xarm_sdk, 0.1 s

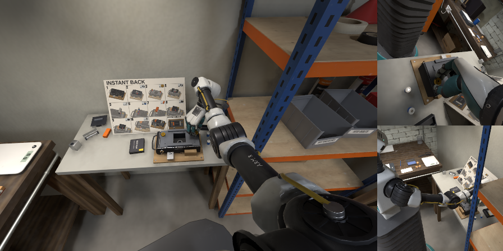R 529 -303 940, 0 0 -100, -33 95 0, 19, tips 15 30 124, 24 63 126, 7 64 125, -10 40 66, -22 39 59. Base. Head -26 46. Camera 67 -39 1537, 62 -30 -72, -44 -90 0
arm.set_servo_cartesian([528.9, -303.5, 940.4, 180.0, 0.1, -161.0])
arm.set_gripper_position(166)
arm.move_thumb(14.5, 29.5, 124.3)
arm.move_index(23.9, 62.7, 125.8)
arm.move_middle(6.6, 63.8, 125.0)
arm.move_ring(-10.1, 39.9, 65.9)
arm.move_little(-21.7, 39.2, 59.2)
base.move(0.0, 0.0, 0.0)
head.move(-25.8, 45.7)

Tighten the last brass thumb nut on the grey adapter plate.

arm.set_servo_cartesian([528.6, -303.8, 940.4, 179.9, 0.1, -161.9])
arm.set_gripper_position(129)
arm.move_thumb(14.5, 28.5, 124.3)
arm.move_index(23.9, 61.7, 124.8)
arm.move_middle(6.6, 59.8, 125.0)
arm.move_ring(-10.2, 39.8, 65.9)
arm.move_little(-21.5, 39.2, 59.3)
